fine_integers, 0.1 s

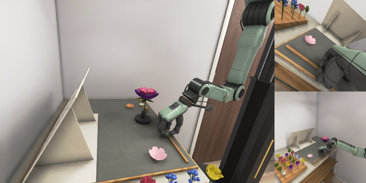R 469 288 20, 0 0 -100, 93 38 0, 0, tips 22 41 129, 25 67 131, 8 53 86, -13 48 76. Base. Camera 577 836 391, 9 -95 -31, -99 -13 9
46872,28807,1966,-17496,-26076,-19,0,2192,4094,12881,2457,6684,13078,797,5256,8566,-1324,4847,7603,0,0,0

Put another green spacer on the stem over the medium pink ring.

46875,28813,3057,-17495,-26080,-25,46,2206,4363,12777,2450,6490,12967,788,5249,8542,-1326,4841,7644,1,0,-1
